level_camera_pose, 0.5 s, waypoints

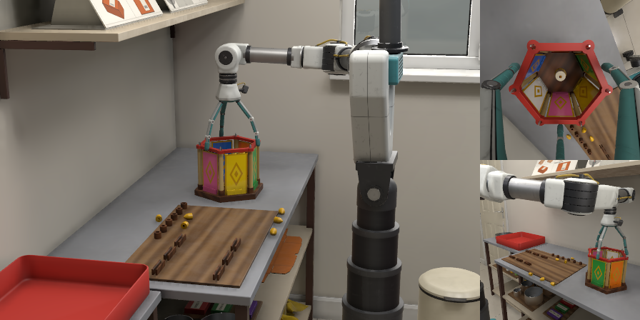R -45 618 2454, -1 100 1, 28 1 -96, 175, tips 0 -99 198, 87 51 197, -87 51 197. Base. Camera 793, 0 27 96, 100 1 0
R489654864499600501528501404175t500500500i500500500m500500500 B500500500

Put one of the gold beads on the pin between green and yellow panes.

R489642863t500490494i508504494m493503495
